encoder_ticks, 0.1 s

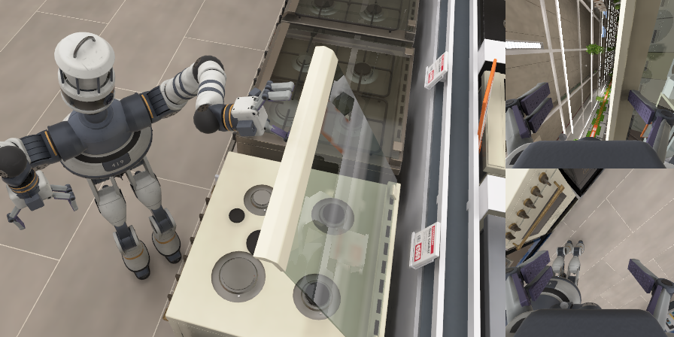R joints 169 38 65 85 -45 -111 45, 345 -220 272, 0 0 -100, 0 -100 0, 120. L joints 164 25 51 66 -149 -71 -8, 585 366 559, 66 67 34, 24 24 -94, 120. Torso joints 403. Camera 1131 -53 1303, -51 28 -81, 49 87 -1
3976,2482,2792,3020,1541,790,2562,120,3913,2328,2631,2796,356,1242,1957,120,403

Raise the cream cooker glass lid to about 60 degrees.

3977,2482,2793,3020,1541,790,2562,120,3944,2348,2656,2912,382,1146,1957,120,403
